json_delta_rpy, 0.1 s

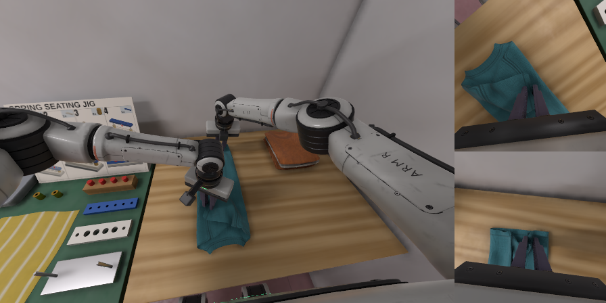R 659 -36 783, 21 10 -97, 1 -99 -10, 16. L 392 26 783, 5 9 -99, 47 87 10, 16. Base. Head -7 46. Camera 150 -10 1287, 69 -8 -72, -12 -99 0

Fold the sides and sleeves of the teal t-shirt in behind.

{"right": {"position": {"x": -0.5, "y": 5.3, "z": 0.0}}, "left": {"position": {"x": 1.9, "y": 4.4, "z": 0.1}}}
